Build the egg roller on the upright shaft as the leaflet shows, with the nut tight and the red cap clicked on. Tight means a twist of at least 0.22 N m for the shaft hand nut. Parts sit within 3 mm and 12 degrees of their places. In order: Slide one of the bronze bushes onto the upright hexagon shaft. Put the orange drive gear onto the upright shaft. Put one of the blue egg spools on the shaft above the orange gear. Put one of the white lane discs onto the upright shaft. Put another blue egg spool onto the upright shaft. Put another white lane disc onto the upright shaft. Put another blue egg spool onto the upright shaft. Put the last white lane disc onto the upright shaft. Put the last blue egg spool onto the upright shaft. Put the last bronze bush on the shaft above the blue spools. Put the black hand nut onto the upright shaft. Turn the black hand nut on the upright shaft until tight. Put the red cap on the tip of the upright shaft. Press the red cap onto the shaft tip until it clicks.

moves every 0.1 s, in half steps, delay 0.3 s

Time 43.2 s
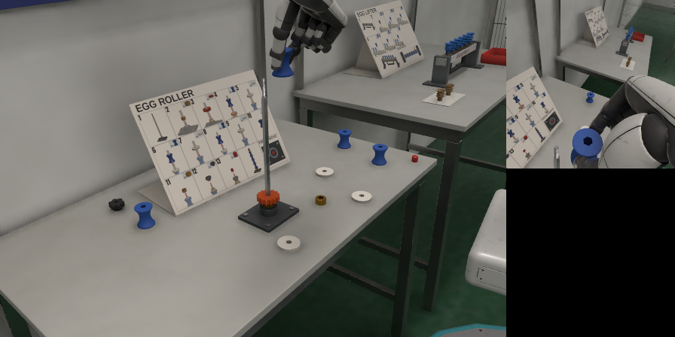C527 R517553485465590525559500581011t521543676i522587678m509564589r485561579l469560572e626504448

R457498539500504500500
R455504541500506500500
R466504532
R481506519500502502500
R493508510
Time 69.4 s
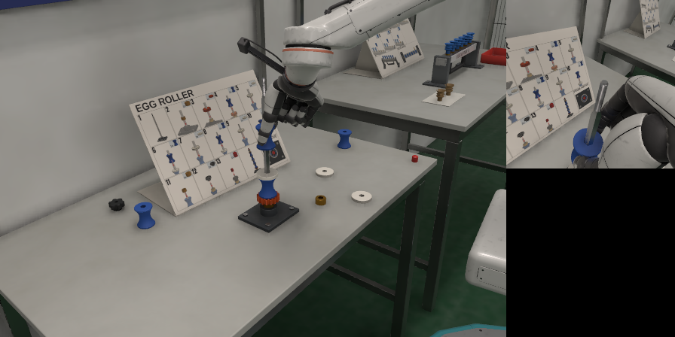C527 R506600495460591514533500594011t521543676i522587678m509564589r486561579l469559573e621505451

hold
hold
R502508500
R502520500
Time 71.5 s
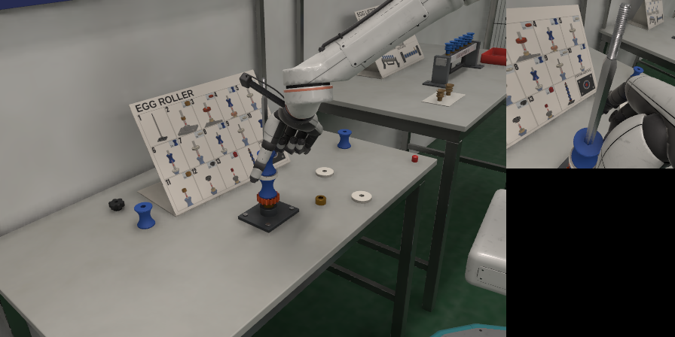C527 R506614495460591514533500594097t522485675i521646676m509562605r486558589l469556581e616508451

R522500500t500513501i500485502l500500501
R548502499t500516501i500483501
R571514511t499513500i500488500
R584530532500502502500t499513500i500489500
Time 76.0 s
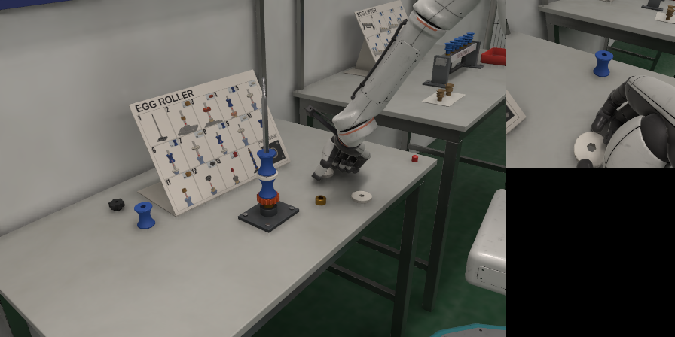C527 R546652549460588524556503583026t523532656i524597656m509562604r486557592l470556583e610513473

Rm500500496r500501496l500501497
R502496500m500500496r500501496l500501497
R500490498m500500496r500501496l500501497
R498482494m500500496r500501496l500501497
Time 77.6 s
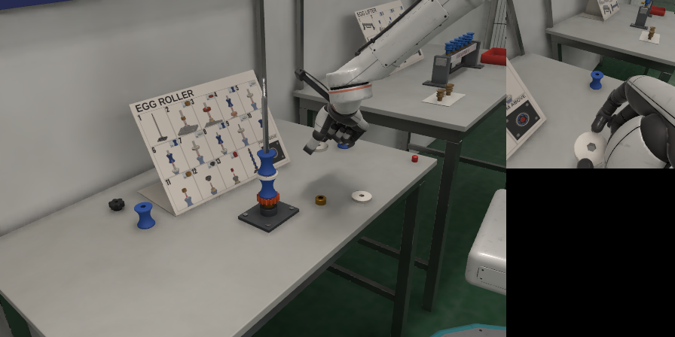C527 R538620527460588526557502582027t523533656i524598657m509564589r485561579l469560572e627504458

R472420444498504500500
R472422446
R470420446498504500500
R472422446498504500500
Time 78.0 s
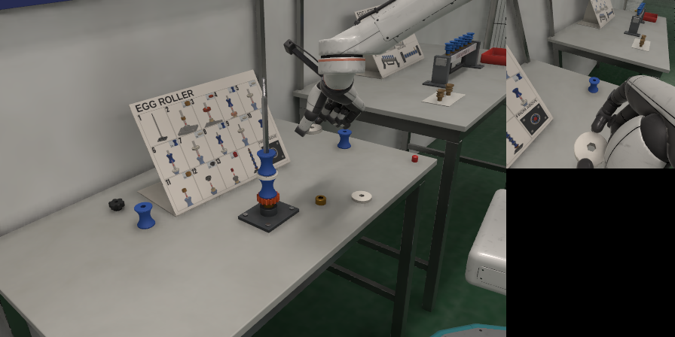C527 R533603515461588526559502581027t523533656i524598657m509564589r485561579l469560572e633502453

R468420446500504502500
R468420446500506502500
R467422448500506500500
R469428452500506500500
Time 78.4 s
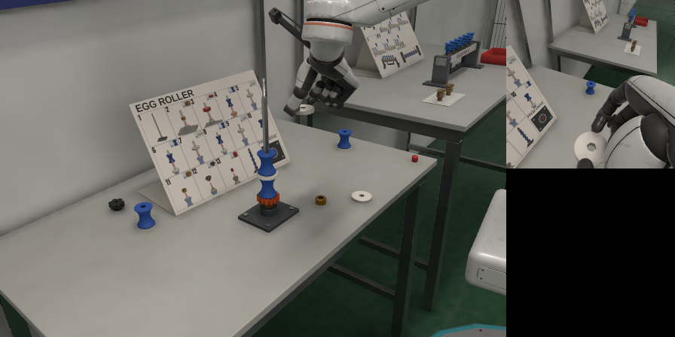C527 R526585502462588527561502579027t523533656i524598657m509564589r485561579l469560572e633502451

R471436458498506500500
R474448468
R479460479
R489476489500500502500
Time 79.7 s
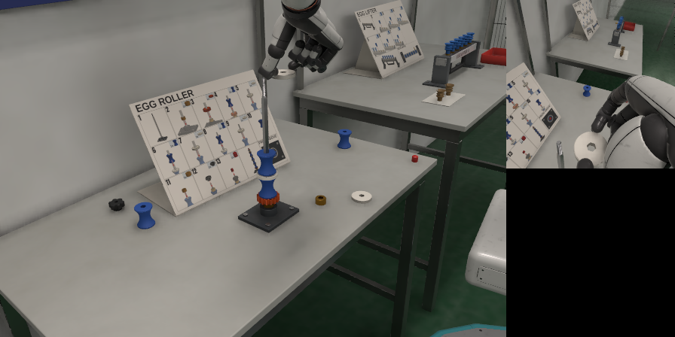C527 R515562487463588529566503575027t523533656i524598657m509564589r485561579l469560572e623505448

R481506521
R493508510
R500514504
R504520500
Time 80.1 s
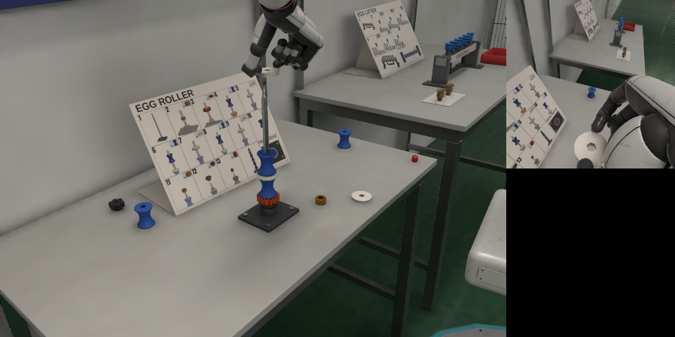C527 R507563495465589530568502573027t523533656i524598657m509564589r485561579l469560572e613509450

R504526500
R504530500
R502534500
R502532500
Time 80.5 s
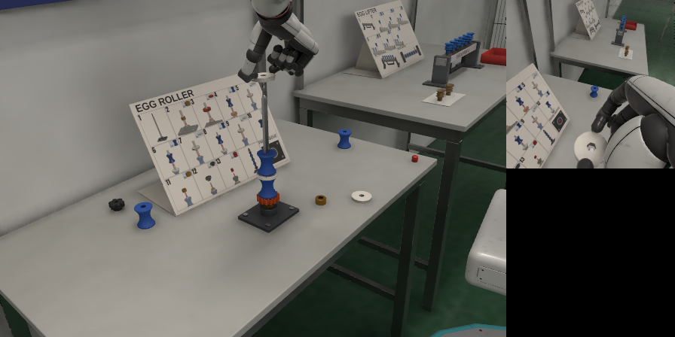C527 R505566496464589530568502573027t523533656i524598657m509564589r485561579l469560572e612509450

R504532500
R504536502
R504546500
R502562502
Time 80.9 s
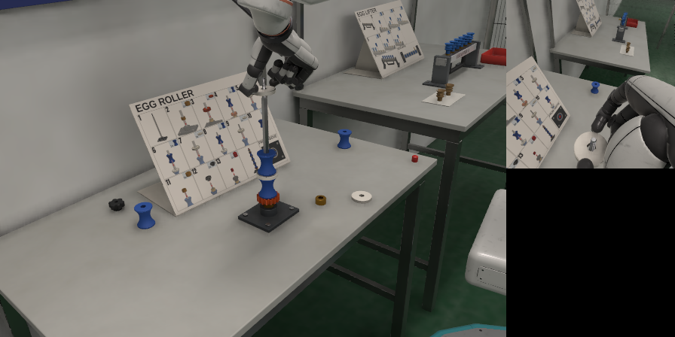C527 R505574496464588530568503573027t523533656i524598657m509564589r485561579l469560572e612509450

R502580502
R502590502
R502586502
R502568502
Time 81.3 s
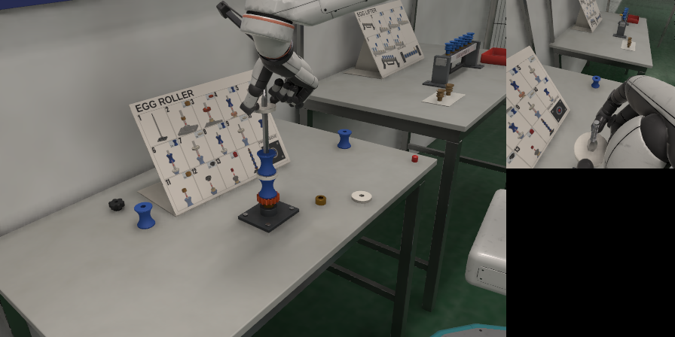C527 R505585496464588530568502573027t523532656i524597657m509564589r485561579l469560572e610510450

R504552502
R504534502
R502520502
R502510502
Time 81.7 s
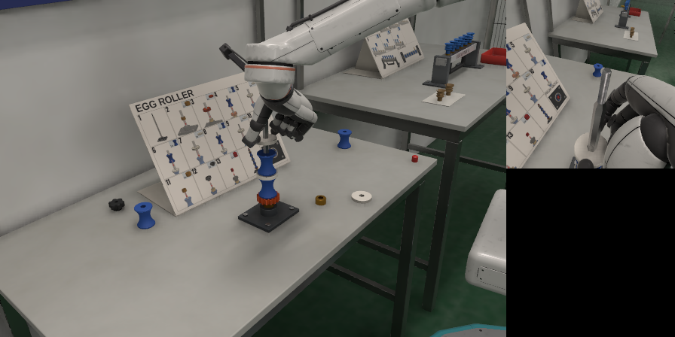C527 R505603496464588530568502573027t523532656i524597657m509564589r485561579l469560572e606512450

Ri501493498
R502504502
hold
hold
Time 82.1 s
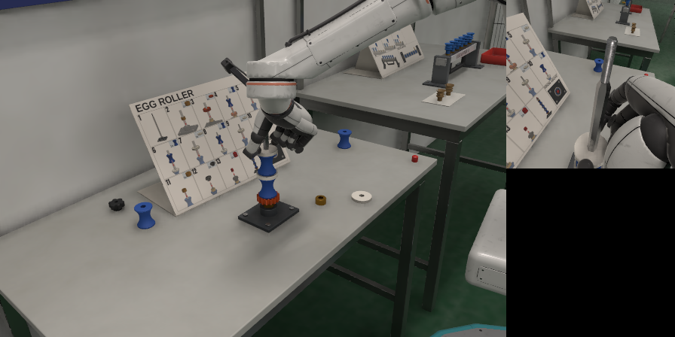C527 R505609496464588530568502574027t523532656i524597656m509564589r485561579l469560572e604513450

Rt501509499i500495502
Rt501502508i498507513m500499502r500500501
Rt501483519i496529521m500499507r500499502l501499502
Rt498463520i496544516m500499508r500498505l502497504
Rt499458509i501536504m500500509r500497510l501497508
Rt498472500i502515499m500500509r500499507l501498509
Ri502507499m500499507r500500503l500499507
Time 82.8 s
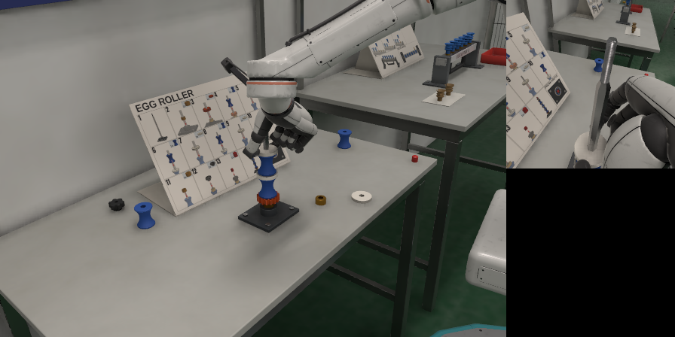C527 R505609496464588530568503574037t524528666i521610672m509563592r486560580l469559573e604513450

Rt499496499m500499504r500500503l500500503
Rl500500502
Rt500499500r500500503l501500501
Rr500500503
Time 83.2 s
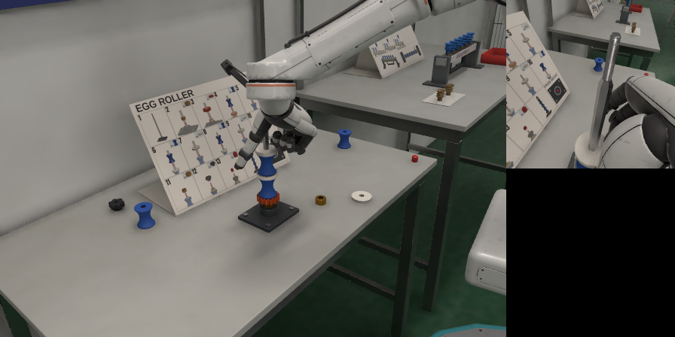C527 R505609496464588530568503573097t521486676i521647677m509562604r486558589l470556583e604514450

R504498500t500506502i500498501
R521496489t500512501i500493501r500500501
R546496477500502500500t500513501i500489501
R572496479t500511499i499489500
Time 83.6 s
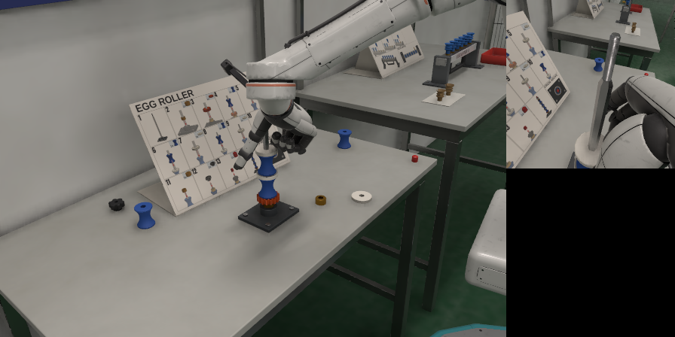C527 R505609496464588530568503574099t521484675i522647677m509562605r486557593l470556585e604513450

R593498488500504500500t500510500i500488500
R597502511t500512500i500488500
R594504532500504498500t500514500i500487500
R584506556500506496500t500511500i500488500
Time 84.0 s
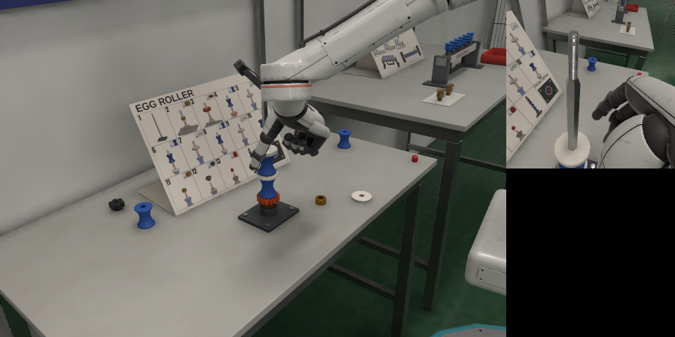C527 R514609492464588531568502573077t521499677i522635678m509562605r486557594l470556585e611510449

R573508573500506496500t500510500i500488500
R562510584500506498500t500510500i500489500
R554510590500508498500t500509500i500495500
R546512591500508496500t500502500i500496500
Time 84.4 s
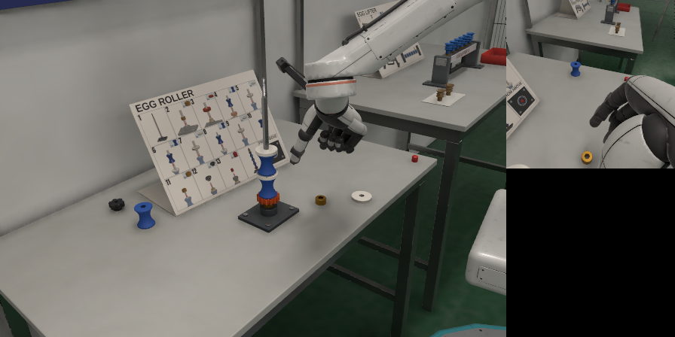C527 R534610499465588532570502571053t521515677i521618678m509562605r486557594l470556585e626504451

R546514595502508496500t500502500
R542514595502508498500i500495500r500500499l500500499
R540514595502508500500t500501500i500499500r500499500l501500500
R538516595502508498500t500501500i500501500r500499500l501500500
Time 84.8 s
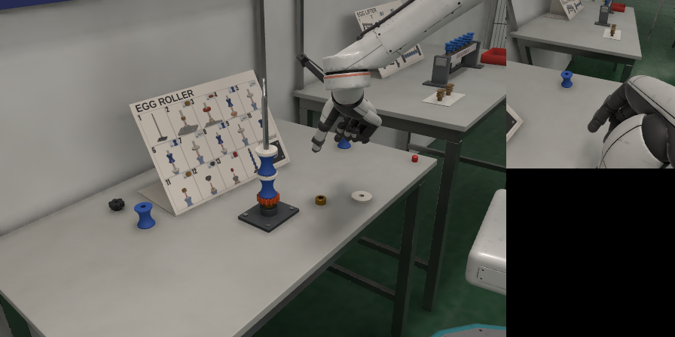C527 R546613518467589532573502568039t521525677i522608678m509562605r486557594l470556585e632503454

R538518595502508498500r500500501
R539518597502508498500
R540518595504510498500
R538518595504510498500
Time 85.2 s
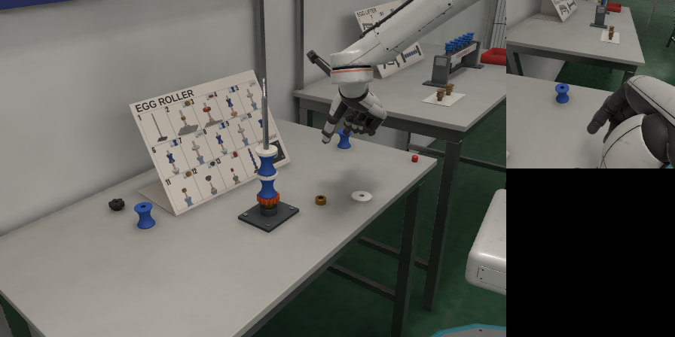C527 R555617539469589533576502565037t521526677i522606678m509562605r486557594l470556585e630503459

R535520597502510500500
R537524597502510500500
R538526595502510498500
R532526588502510498500
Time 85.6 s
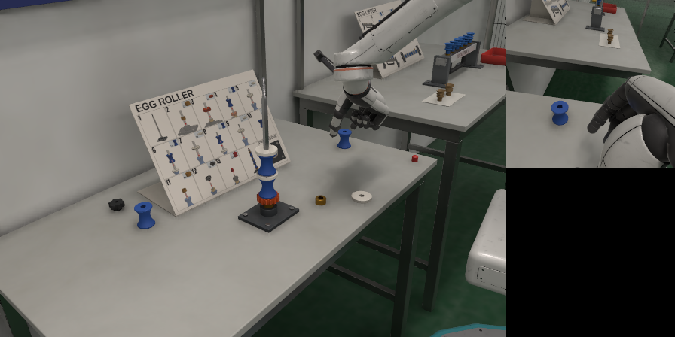C527 R563621559472589535580501560037t521526677i522607678m509562605r486557594l470556585e626505466

R525526580504510498500
R518528561
R509526543
R504516522502502500500
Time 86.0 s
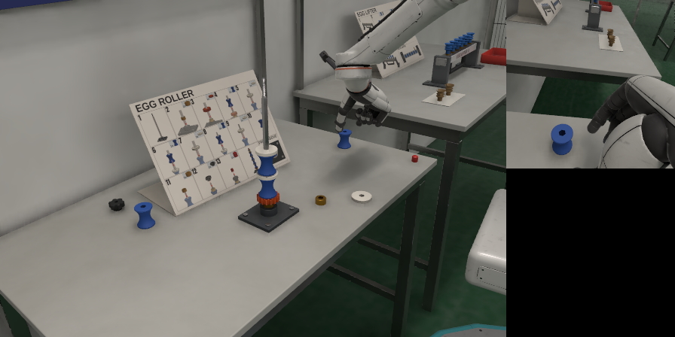C527 R570627580475590536584501555037t521526677i522607678m509562605r486557594l470556585e621510478

hold
hold
hold
R495522512502492500500
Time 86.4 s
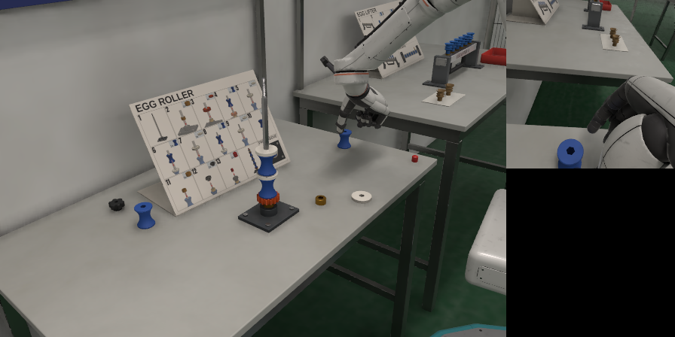C527 R572632589476590538585500552037t521526677i522607678m509562605r486557594l470556585e618514485

R491544521500486500500
R491546519500484500500
R491532515502484500500t500503500i500497500
R495520510500490502500t500509500i500492500
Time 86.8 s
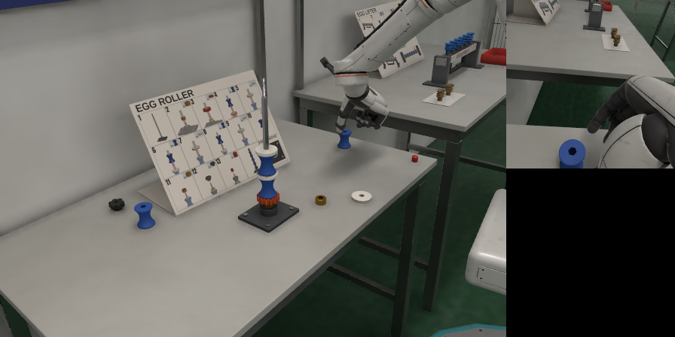C527 R572634591476589538584500554037t521526677i522607678m509562605r486557594l470556585e617515486

R498512504t500512500i500488500
R500502502t500507500i500492500
R500500500502500500500t500504499i500496499m500500499r500500499l500500499
Rt500501500i500498500m499500500l500499500
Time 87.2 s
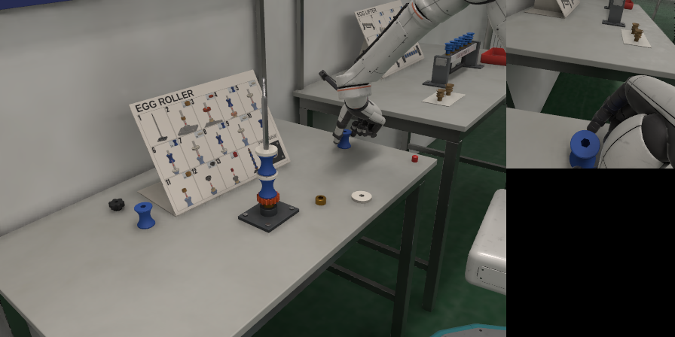C527 R569643594472589535578500562031t521530677i522603678m509562605r486557594l470556585e615518490

R502500498t500503500i500496500l500500501
R502500498m500500501l500500501
Rt500504500i500495500
Rt500504500i500496500
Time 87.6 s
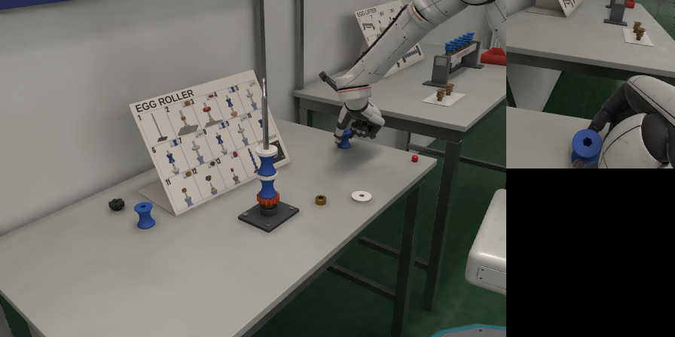C527 R569644595472589535578500563019t521538676i522595678m509562605r486557594l470555584e615519491

Rt500504500i500495500
Rt500499500i500495500
Rt500505498i500494498m500500499l501500499
Rt501513496i502488496m500500496r500500496l501500496
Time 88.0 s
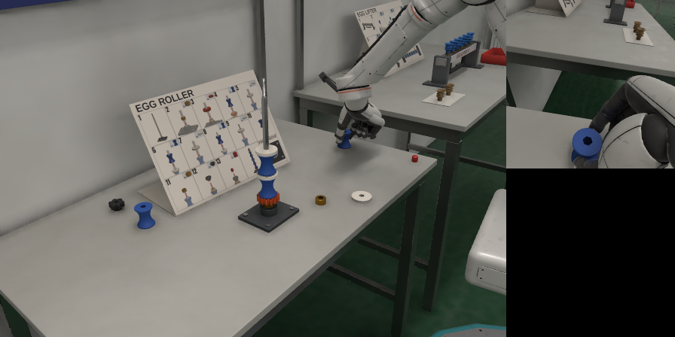C527 R569644595472589535578500563012t522542677i522590678m509561605r486557593l470555585e615519491

Rt502520494i503484494m500499495
Rm500500495r500500496l501501496
R500496498t501518495i502484495m500500495r500500496l501501496
Rm500500496r500500496
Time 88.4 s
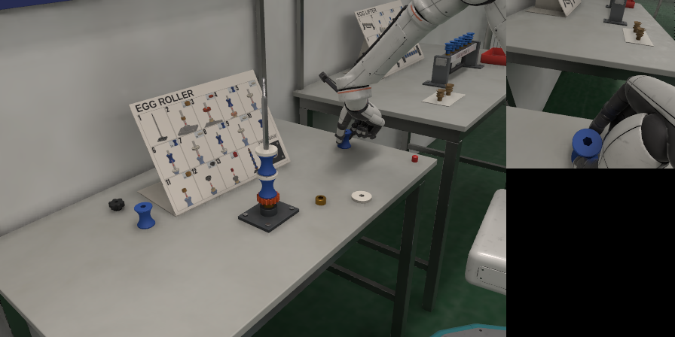C527 R569644595472589535578500563011t521543676i522587678m509562604r486557592l470555583e615519491

Rm500500496r500501496l500501497
Rm500500496r500501496l500501497
Rt502517496m500500496r500501496l500501497
R500494496m500500496r499501497l500501497
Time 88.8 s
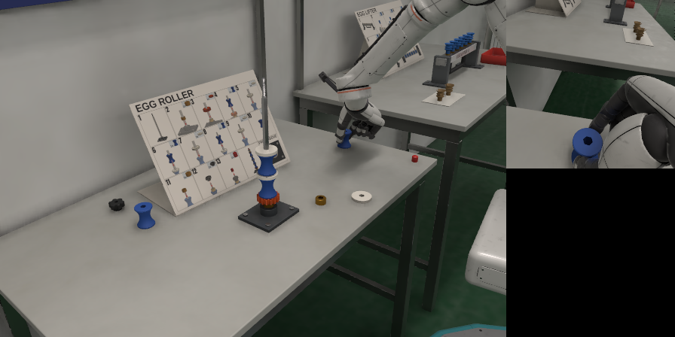C527 R569644595472589535578500562009t521544676i522587678m509562597r486557587l470556578e615519491

R497488490
R490476477t502517495m500501497r499502498l500501498
R481464463
R471454448500498500500m500502498r500502499l500501499
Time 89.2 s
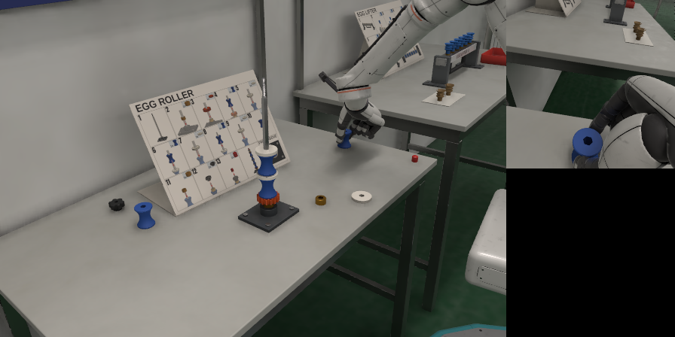C527 R569643595472589535578500562009t521544676i522588678m510562592r486558582l470558574e615519491

R464448433
R459444425498498500500r500502499
R459442421498496500500
R459440421
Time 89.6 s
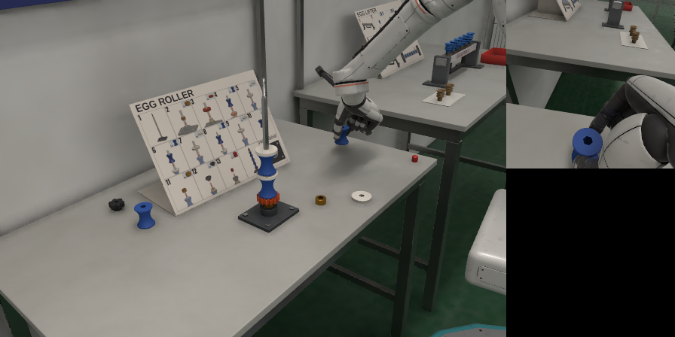C527 R565636587471589536578500563010t521544676i522588678m510563589r486560580l469559573e616515484

R459442421
R459444421498498500500
R459442421498496500500
R461440421498496500500
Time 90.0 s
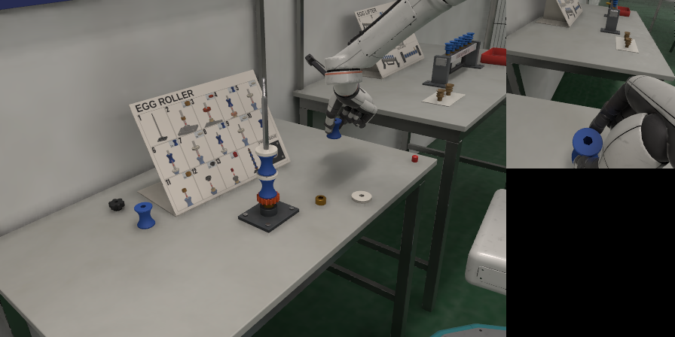C527 R556624570471589535577500564010t521544676i522588678m510564589r486561579l469560572e620509473

R461440421498496500500
R465442423
R463438421498496502500
R465438421
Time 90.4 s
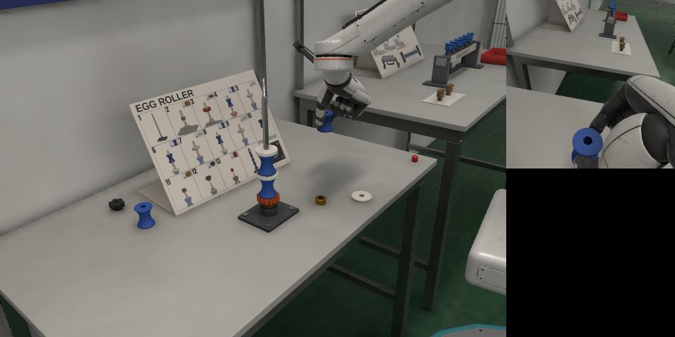C527 R548613555471589535576499565010t521544676i522588678m510564589r486561579l469560572e624506464

R467438424498496500500
R465436425
R467434426
R467436426498496500500
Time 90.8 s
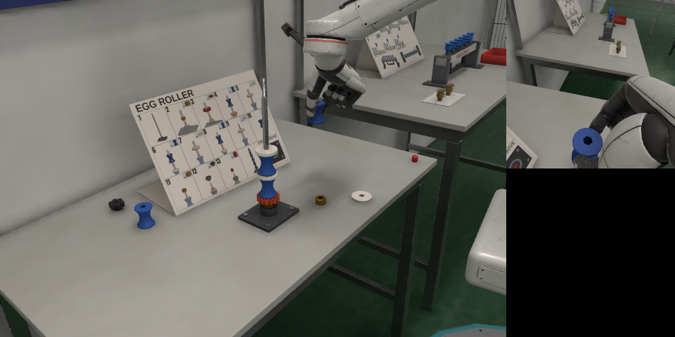C527 R539598535470589534574500567010t521544676i522588678m510564589r486561579l469560572e628504458

R467434426
R469434426500496500500
R467434426
R467434428498498502500
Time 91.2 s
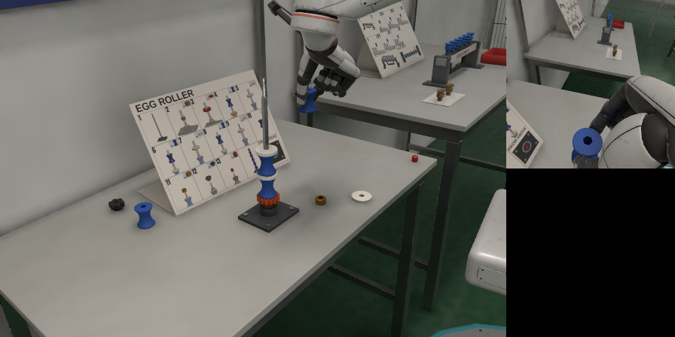C527 R532584518469589533573500569010t521544676i522588678m510564589r486561579l469560572e629503454

R467432428498496502500
R471436432
R472442438500498500500
R473450448500498500500
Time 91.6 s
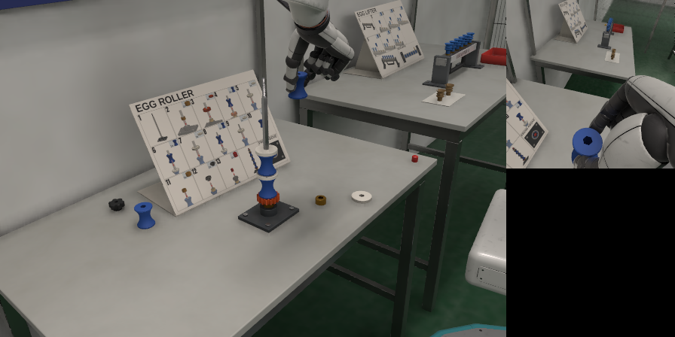C527 R524569501469589533572500570010t521544676i522588678m510564589r486561579l469560572e627504451

R478462464
R487478479
R497490492
hold
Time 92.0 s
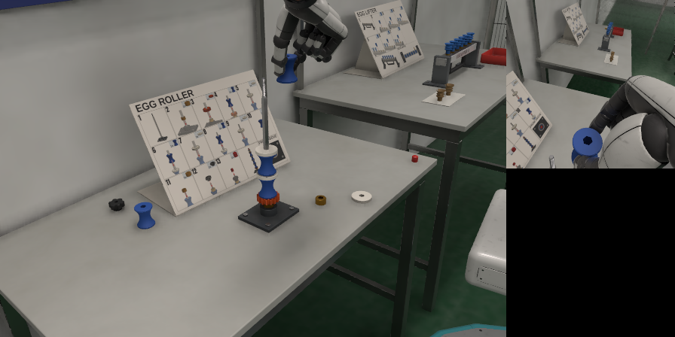C527 R518556487468589532570499571010t521544676i522588678m510564589r486561579l469560572e621505448

hold
R502498502
hold
hold
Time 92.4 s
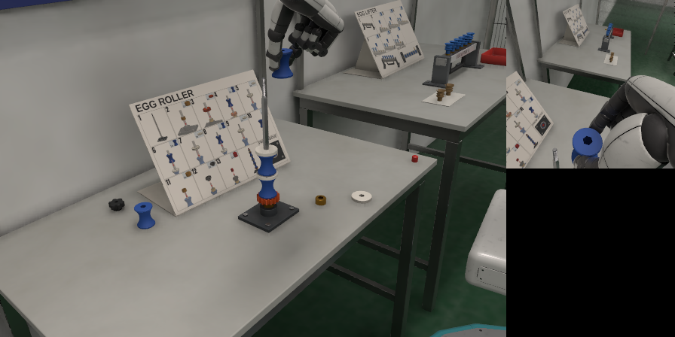C527 R516553484468589532570500571010t521544676i522588678m510564589r486561579l469560572e619506447

R504498504
hold
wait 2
R480498523500498500500
R461498543
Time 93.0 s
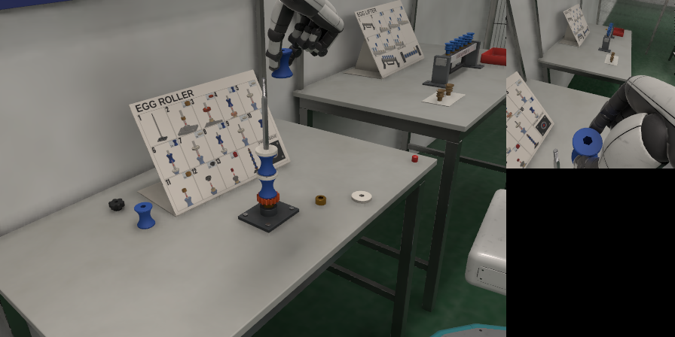C527 R516554485468589532570500571010t521544676i522588678m510564589r486561579l469560572e619506447

R461502545498498500500
R470504534500496502500
R483506521
R493508510t503517495
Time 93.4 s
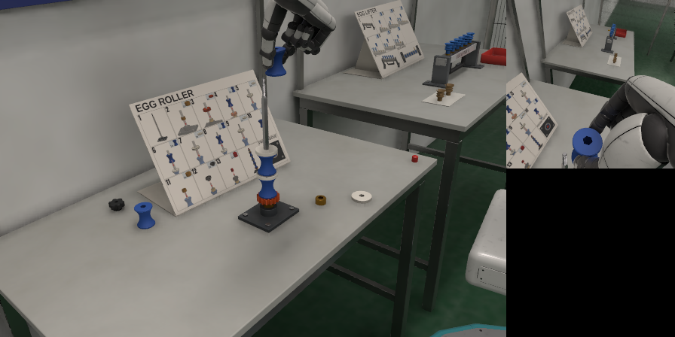C527 R512553489468589532570499572010t521544676i522588678m510564589r486561579l469560572e615508448

R500510504
R504516500
R504522500
R504524500
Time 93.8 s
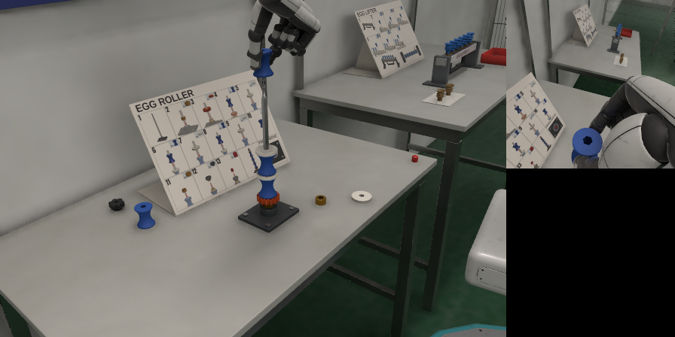C527 R506555494467589531568500573010t521544676i522588678m510564589r486561579l469560572e611510450

R504528500
R504526500
R504526500
R502530500
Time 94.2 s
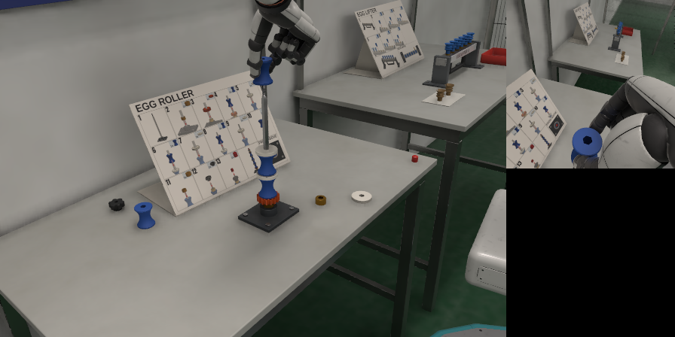C527 R506561494467589531568500573010t522544676i522588678m510564589r486561579l469560572e611510450

R502540500
R504550502
R504564502
R502574502
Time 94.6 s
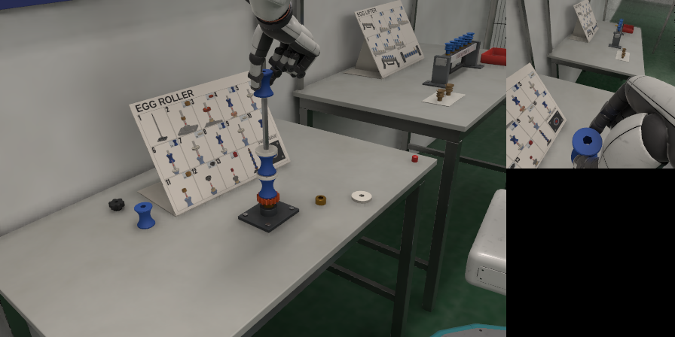C527 R506567494467589531568500573010t522544676i522588678m510564589r486561579l469560572e611509450

R502578502
R502570502
R502554502
R502536502
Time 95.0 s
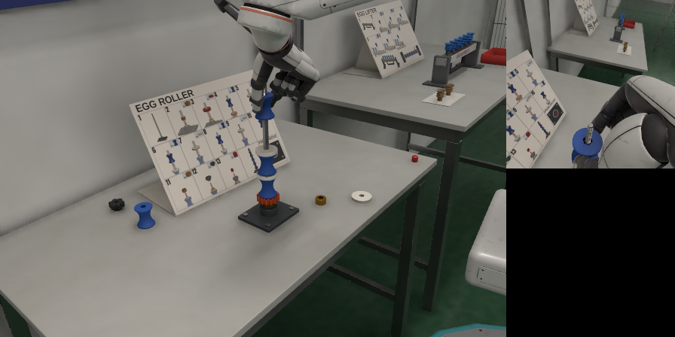C527 R506581494467589531568500573010t521544676i522588678m510564589r486561579l469560572e610510449

R502518502
hold
hold
R502508502
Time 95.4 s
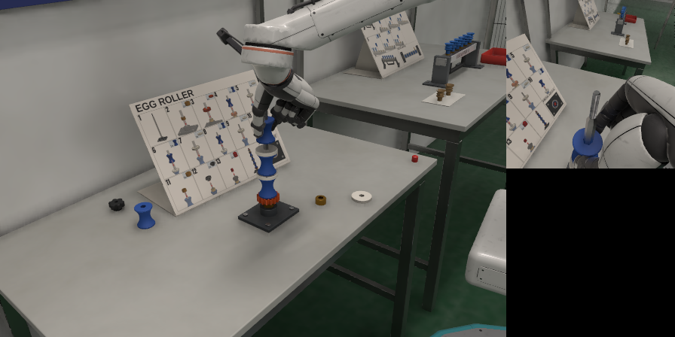C527 R506594494467589531568500573010t521544676i522588678m510564589r486561579l469560572e608511449

R502518502
R502518502
R502508502
R502502502
